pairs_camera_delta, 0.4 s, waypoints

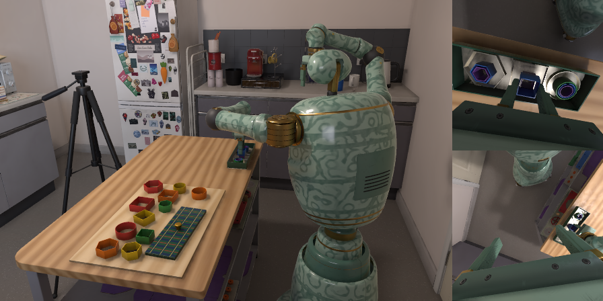R 398 -311 1622, 1 93 36, -89 18 -42, 110. L 77 -1 1794, 1 93 36, -24 35 -90, 36. Base. Camera 695, -2 -93 -36

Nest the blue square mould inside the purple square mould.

R: position x=+0 y=+0 z=+0 | L: position x=+0 y=+19 z=+8 rotation rx=+0.1 ry=+0.0 rz=+0.0 grip=-5 | base forward=+0 left=+0 turn_left=+0.0
